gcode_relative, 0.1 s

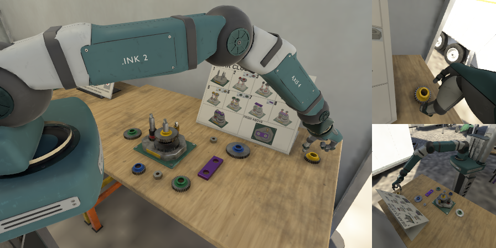R 822 -27 60, 11 26 -96, 91 -42 -1, 41, tips 15 8 124, 15 85 125, 6 44 74. Base. Camera 174 -351 529, 35 77 -53, 90 -43 -2

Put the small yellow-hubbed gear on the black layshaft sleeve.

G91 G1 X0.5 Y-0.3 Z-0.2 A0.0 B0.0 C0.0 S41.4
